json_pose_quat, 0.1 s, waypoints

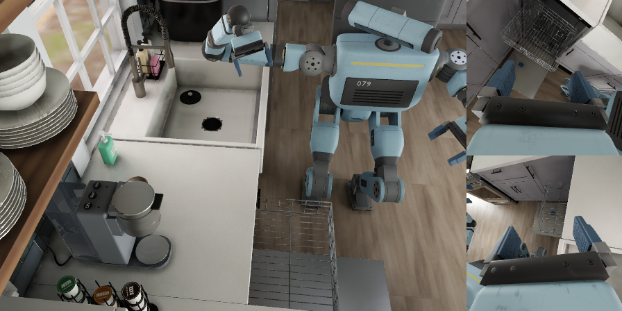R 428 -505 1299, 71 37 -60, 30 -93 -22, 94. L 603 88 1155, 25 -76 -59, -92 -38 11, 94. Camera 1503 -444 2049, -67 -9 -74, -11 99 -2
{"right": {"position": [0.428, -0.505, 1.299], "rotation": [0.164, -0.890, -0.091, -0.415], "gripper": 0.094}, "left": {"position": [0.603, 0.088, 1.155], "rotation": [0.287, 0.756, -0.474, 0.347], "gripper": 0.094}}

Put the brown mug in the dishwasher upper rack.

{"right": {"position": [0.428, -0.505, 1.322], "rotation": [0.163, -0.890, -0.091, -0.416]}, "left": {"position": [0.603, 0.089, 1.178]}}
